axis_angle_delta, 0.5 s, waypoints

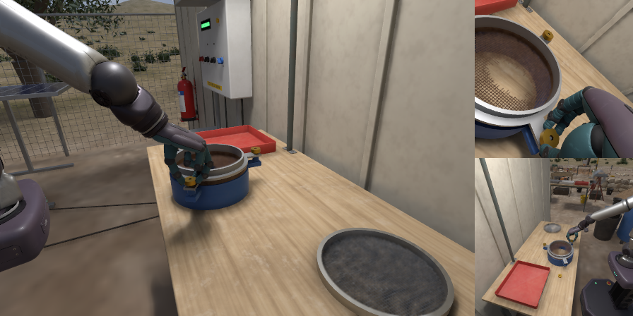R 439 -178 902, -1 -1 -100, 99 -16 -1, 17, tips 16 30 124, 24 61 125, 5 63 125, -10 43 56, -22 42 51. Base. Camera 243 -675 1162, 50 77 -39, 83 -56 -4

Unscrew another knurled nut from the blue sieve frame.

position: 0.0 -0.1 0.1; rotation: 0.01 0.00 1.00 55.6; gripper: 0.3; thumb: 0.0 1.8 -0.6; index: -0.2 -1.1 -0.4; middle: 0.0 -1.0 -0.4; ring: 0.0 0.0 0.0; little: 0.0 0.0 0.0
